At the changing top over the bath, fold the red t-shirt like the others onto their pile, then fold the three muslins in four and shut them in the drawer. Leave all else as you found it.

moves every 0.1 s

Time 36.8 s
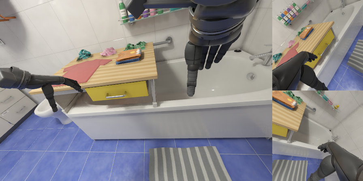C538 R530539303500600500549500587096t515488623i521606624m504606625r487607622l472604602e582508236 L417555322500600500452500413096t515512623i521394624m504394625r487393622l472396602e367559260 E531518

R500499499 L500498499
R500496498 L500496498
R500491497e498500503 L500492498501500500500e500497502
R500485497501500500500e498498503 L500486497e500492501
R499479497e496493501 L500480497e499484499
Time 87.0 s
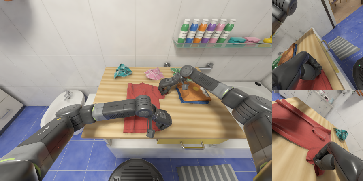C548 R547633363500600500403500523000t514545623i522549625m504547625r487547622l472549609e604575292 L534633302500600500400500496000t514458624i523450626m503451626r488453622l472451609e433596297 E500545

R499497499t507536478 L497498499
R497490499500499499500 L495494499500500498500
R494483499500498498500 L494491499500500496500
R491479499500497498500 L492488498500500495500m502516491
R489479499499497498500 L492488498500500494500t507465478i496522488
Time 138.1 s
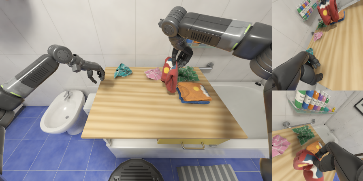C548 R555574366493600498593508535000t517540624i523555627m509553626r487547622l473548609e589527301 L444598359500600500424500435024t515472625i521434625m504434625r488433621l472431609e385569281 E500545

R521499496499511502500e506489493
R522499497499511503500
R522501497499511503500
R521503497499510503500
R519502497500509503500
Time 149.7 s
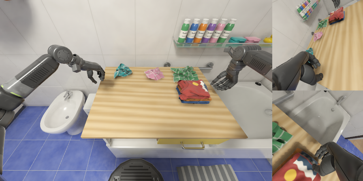C548 R626610363450586497586550505024t515527624i521566625m504566625r487567622l472568609e617548284 L444598359500600500424500435024t515472625i521434625m504434625r488433621l472431609e384569281 E500545

R494476498501495493500
R492475497501495494500
R491475497501495494500
R492476498500495495500
R492479498500496496500
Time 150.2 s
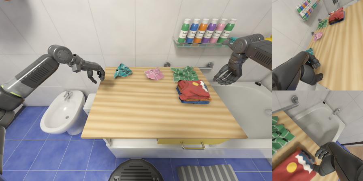C548 R623598362460592494590540514024t515527624i521566625m504566625r487567622l472568609e619542281 L444598359500600500424500435024t515472625i521434625m504434625r488433621l472431609e384569281 E500545

R494486498500498497500
R496490499501499498500
R498495499500499499500
hold
hold
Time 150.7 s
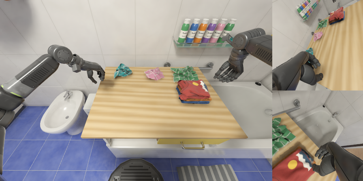C548 R621594362463593493591537516024t515527624i521566625m504566625r487567622l472568609e619540281 L444598359500600500424500435024t515472625i521434625m504434625r488433621l472431609e384569281 E500545

hold
Rt504502500i500505501m500501500
Rt527513498i501524501m500513504r500505501l500501500
Rt546532485i503549493m500536504r498527502l497511500
Rt547550469i504560481m500567491r496556493l492531494
Rt523559457i504553472m501568478r496567478l489544483
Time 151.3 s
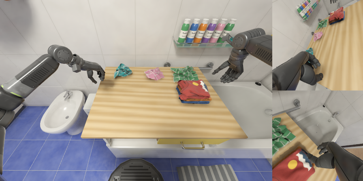C548 R621595362463593493591537516037t560554613i524611620m504602630r485593624l469580609e619540281 L444598359500600500424500435024t515472625i521434625m504434625r488433621l472431609e384569281 E500545

Rt495550461i503529479m501546478r497547478l492537482
Rt490528476i501513488r499522484l496524482
Rt493510491i501505495m500510491r499509491l499511490
Rt495504498m500506493r500506494l499506493
Rt496503499r500504496
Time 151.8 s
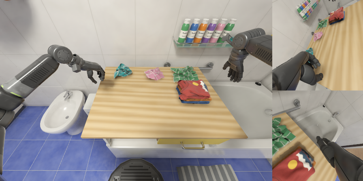C548 R621595362463593493591537516031t560602574i527643597m505652604r482643599l461621587e619540281 L444598359500600500424500435024t515472625i521434625m504434625r488433621l472431609e384569281 E500545

R499499499501499499500t496502500
R497499498501498499500m500501499e502497497
R495498498502496498500t501499501e503496496
R492498498503494497500t499500500
R491499497503492495500
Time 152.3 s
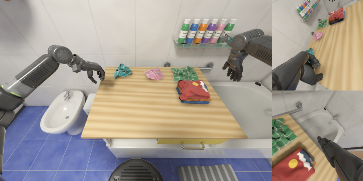C548 R620595362466594494591534522030t557604574i527643597m505654602r482645598l460622585e620539279 L444598359500600500424500435024t515472625i521434625m504434625r488433621l472431609e384569281 E500545

R489500496504491494500
R487500497505489494500
R486500497505488493500
R486501496505488493500
R485502496505487492500
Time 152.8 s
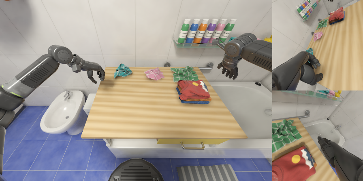C548 R614596360479598496588521542029t555604574i527643597m505653602r482645598l460622585e623540275 L444598359500600500424500435024t515472625i521434625m504434625r488433621l472431609e384569281 E500545

R485503496506487493500
R485503496506487493500
R485504496505487493500
R485505497505487492500
R485506497505487493500e502500494
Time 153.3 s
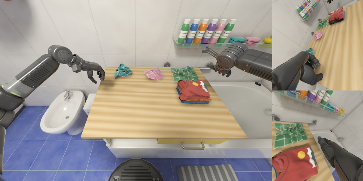C548 R607598359493600502578505563029t555604574i527643597m505653602r482645598l460622585e626541271 L444598359500600500424500435024t515472625i521434625m504434625r488433621l472431609e384569282 E500545

R485506497506488493500
R485505497506487493500
R486506497505487493500
R486507497505487493500
R486508497506487492500
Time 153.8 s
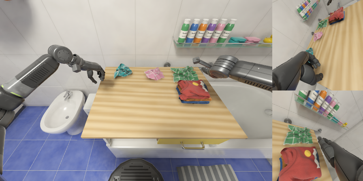C548 R600602359504599511561489579029t555604574i527643597m505653602r482645598l460622585e628542269 L444598359500600500424500435024t515472625i521434625m504434625r488433621l472431609e384569282 E500545

R486508497506488492500
R486509498506487494500
R486510498506487496500
R487512498507486498500
R488515497508486499500
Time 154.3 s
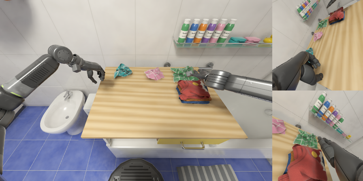C548 R593607358510597524539474588029t555604574i527643597m505653602r482645598l460622585e629546266 L444598359500600500424500435024t515472625i521434625m504434625r488433621l472431609e385569282 E500545

R488518497508486499500
R487521498508486498500e502510496
R487522498507487498500e501510498
R488523498507487498500e500510500
R489523498507488499500
